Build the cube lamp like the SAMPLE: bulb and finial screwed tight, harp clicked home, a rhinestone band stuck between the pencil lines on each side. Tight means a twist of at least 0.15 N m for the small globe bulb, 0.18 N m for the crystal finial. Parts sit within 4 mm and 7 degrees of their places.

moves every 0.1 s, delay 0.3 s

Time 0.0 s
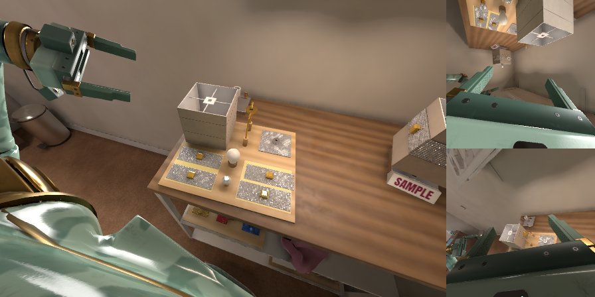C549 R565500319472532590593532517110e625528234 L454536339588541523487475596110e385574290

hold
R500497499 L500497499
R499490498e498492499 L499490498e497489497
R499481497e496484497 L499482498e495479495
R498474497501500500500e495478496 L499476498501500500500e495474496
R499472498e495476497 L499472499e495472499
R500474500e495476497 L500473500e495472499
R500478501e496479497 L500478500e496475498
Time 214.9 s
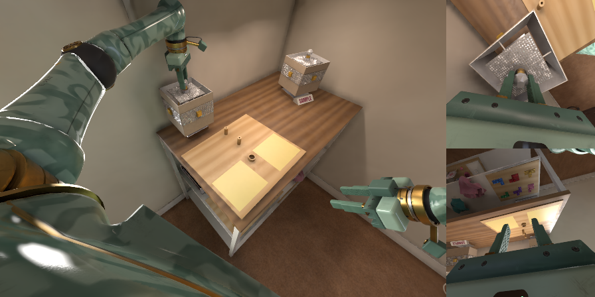C549 R577599299461581543425499434046e610588213 L461581408500600501488501401026e431535343

L500500499500500500513
hold
hold
hold
L500499500500498500500
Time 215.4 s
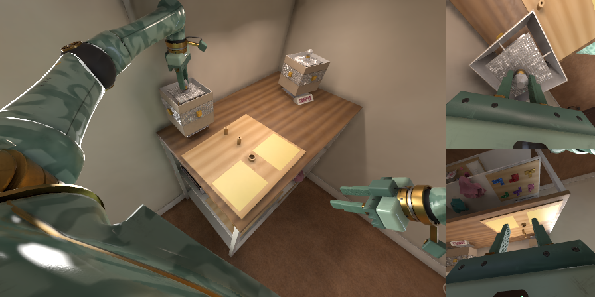C549 R577599299461581543425499434046e610588213 L461581408500600501487501401039e431535343

L500499500500485500500
L500499500500470500500e500494499
L499499499501456500500
L499499499501447500500
L500499499501443500500
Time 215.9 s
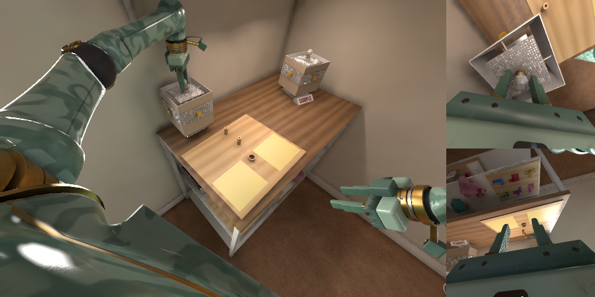C549 R577599299461581543425499434046e610588213 L461581408500600501503500400039e431535343

L500500500501441500500
L500500500501442500500
L500499499501442499500
L500499499501442499500e499491500
L499499500500441500500
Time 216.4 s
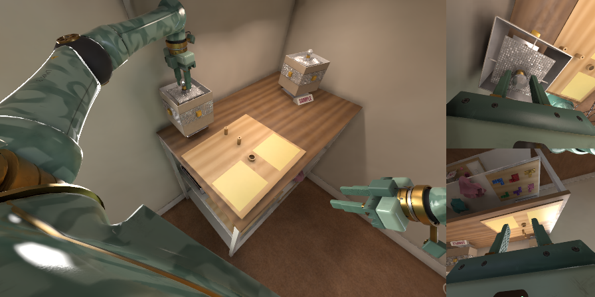C549 R577599299461581543425499434046e610588213 L461581408500600501586501449039e430532343

L500499500500441500500
L500500499501442500500
L499499499501442500500
L499499499501443500500
L500499500501444500500
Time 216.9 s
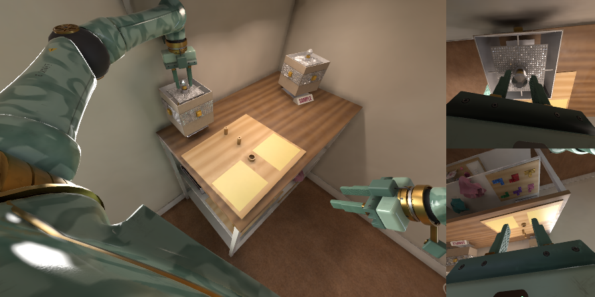C549 R577599299461581543425499434046e610588213 L461581408500600500585500552039e431528343

L500499500501449500500
L500500499501461500500e500492499
L500500499501473500461
L500499499500486500500
hold
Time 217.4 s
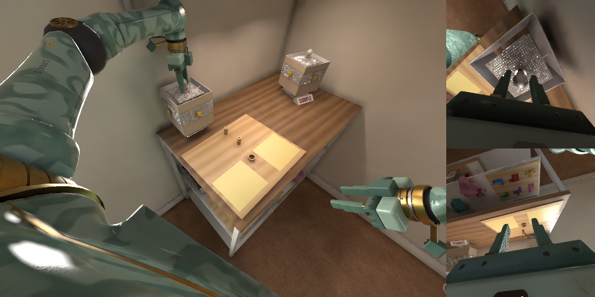C549 R577599299461581543425499434046e610588213 L461581408500600500503500600039e431526342

L500499500500500500500
hold
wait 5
L500498499500515500500
L500498499500531500500
L500499499499545499500
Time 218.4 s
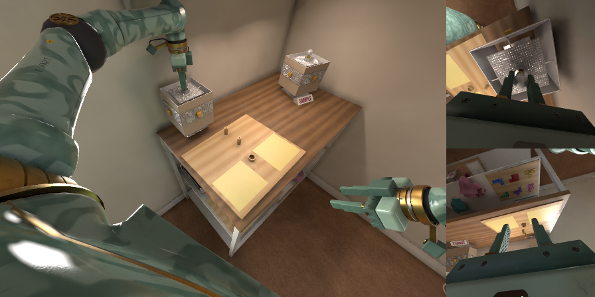C549 R577599300461581543425499434046e610588213 L461581408500600500485500599026e431525342

L500499499499553499500
L500499499499557500500
L500499499499558500500
L500499499499559500500
L500499499499559500500
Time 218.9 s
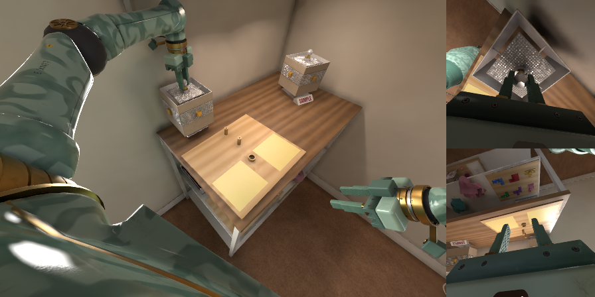C549 R577599300461581543425499434046e610588213 L461581408501600501544499590026e430527342

L500499499499559501500
L500499499499558501500e501502500
L500499499499559501500
L500499499499558500500
L500499499499558500500
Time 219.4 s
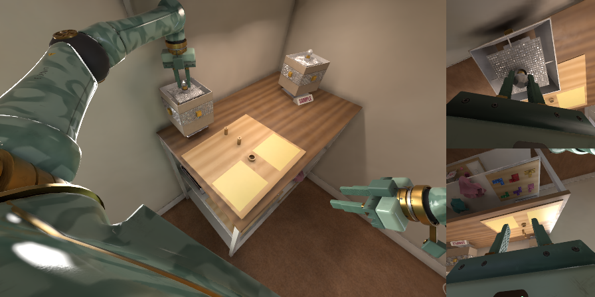C549 R577599300461581543425499434046e610588213 L461581408501600501600499503026e430531343

L500499499499558501500
L500499499499555501500
L500499500499551500500
L500499500500539500500
L500499499500528500500
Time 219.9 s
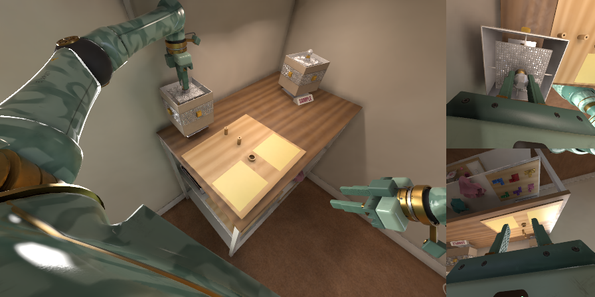C549 R577599299461581543425499434046e610588213 L461581408501600501549500413026e430533343

L500499499500514500500
hold
hold
L500499499500500500513
hold
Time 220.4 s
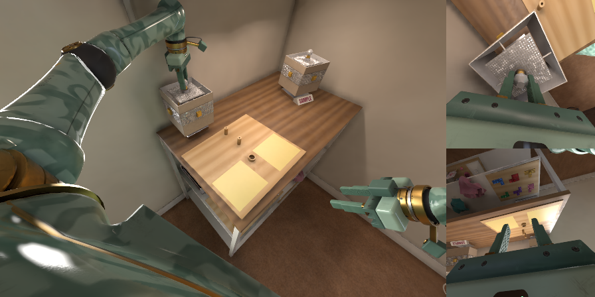C549 R577599299461581543425499434046e610588213 L461581408501600501488501401026e431535343

hold
hold
L499500500500498500500
L499499500500485500500
L500499499501470500500
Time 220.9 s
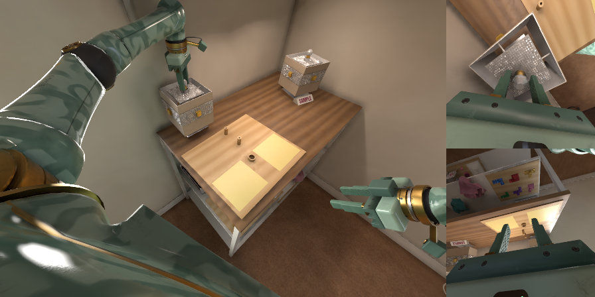C549 R577599300461581543425499434046e610588213 L461581408501600501488501401039e431535343

L500499499501456500500e498492501
L500500500500447500500
L500499500500443500500
L500499499501442500500
L499499499501442500500
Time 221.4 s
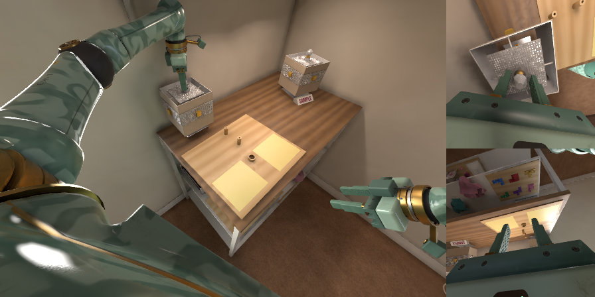C549 R577599299461581543425499434046e610588213 L461581408501600501527501404039e430533343

L499500499501441500500
L500499500501442500500
L500499500501442500500
L500499499501442499500e500490500
L500499499501442499500
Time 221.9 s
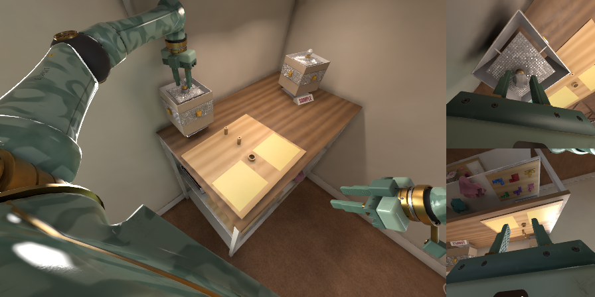C549 R577599299461581543425500434046e610588213 L461581408500600501598500479039e430530343

L499499499501442500500
L500500500500442500500
L500500500501444500500
L500500500501449500500
L499499499501461500500
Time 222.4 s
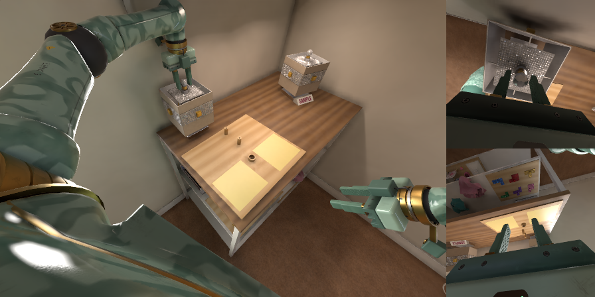C549 R577600300461581543425500434046e610588213 L461581408500600501565499576039e430527343

L500499499500473500461
L500499499500486500500
L500499500
hold
hold
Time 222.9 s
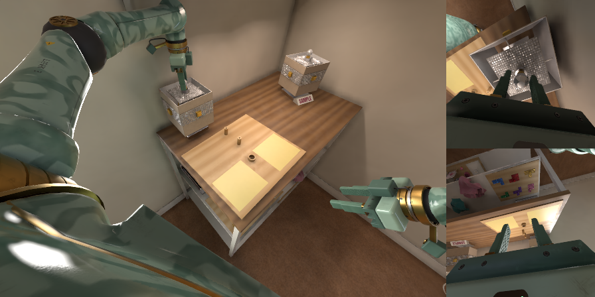C549 R577599300461581543425499434046e610588213 L461581408500600500489500599038e431525343

hold
L500499499500515500500
L500499499500531500500
L500499500500545499500
L500499500499553499500
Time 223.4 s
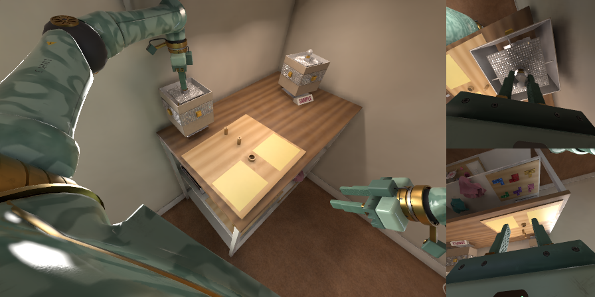C549 R577599300461581543425499434046e610588213 L461581408500600500487500599026e431525342

L500499500499557500500e500504500
L500499499499557500500
L500499499499558499500
L500500499499559500500
L500500499499559500500
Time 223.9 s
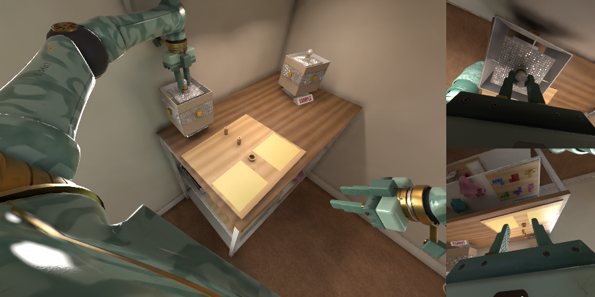C549 R577599299461581543425499434046e610588213 L461581408500600501570499571026e431527343

L500499499499558500500e500503500
L500500499498559500500
L500500499499558500500
L500499499499558500500
L500500499499557500500
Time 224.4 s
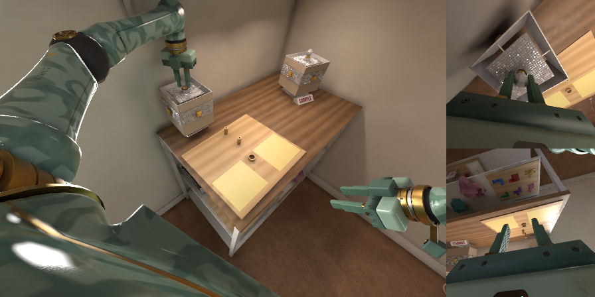C549 R577599299461581543425499434046e610588213 L461581408501600501596500471026e430531342

L500500499499555501500
L501500499499551501500
L500500499499540501500
L500500499499528500500
L499500499499514500500
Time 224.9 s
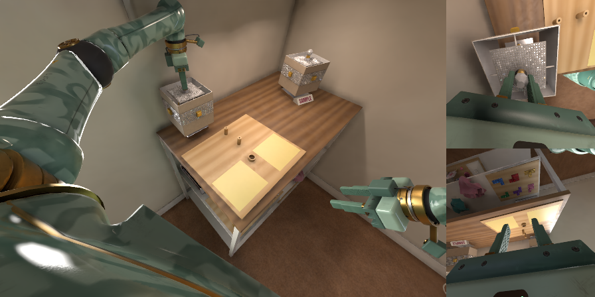C549 R577599299461581543425499434046e610588213 L461581408501600501522501403026e430534343

hold
hold
L500500499500500500513
hold
hold
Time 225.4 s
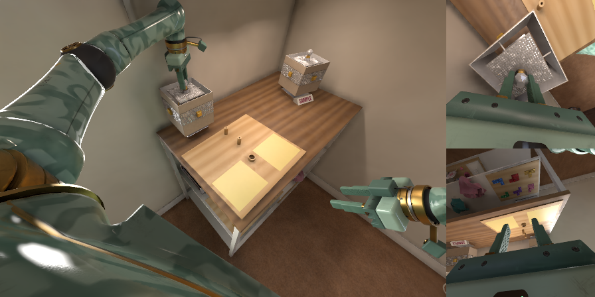C549 R577599299461581543425499434046e610588213 L461581408501600501488501401026e430535343

hold
L500499499499497501500
L500499499500485500500
L500499500501470500500e499492501
L499499500501456500500
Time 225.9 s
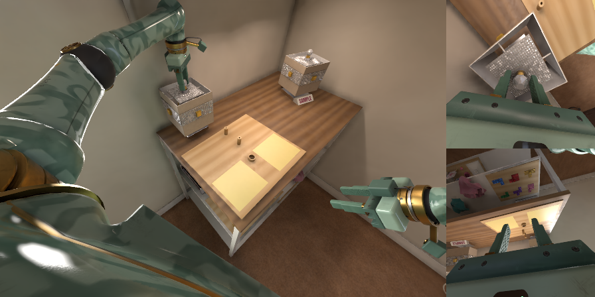C549 R577599299461581543425499434046e610588213 L461581408501600501488501401039e430535343

L499499500500447500500
L500499499500443499500
L500499499501442500500
L500499499501442500500
L500499500501441500500
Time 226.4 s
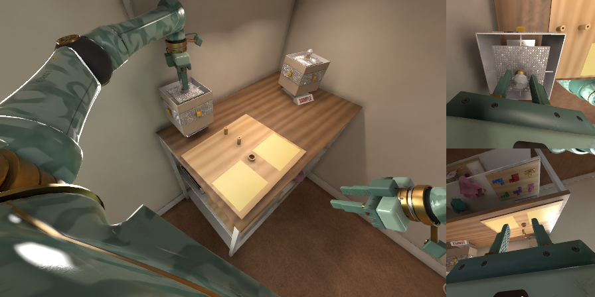C549 R577599299461581543425499434046e610588213 L461581408500600500556500417039e430532343

L500499500501442500500
L500500499501442500500
L500500499501442499500
L499499500501441499500e500491500
L499499500500442500500
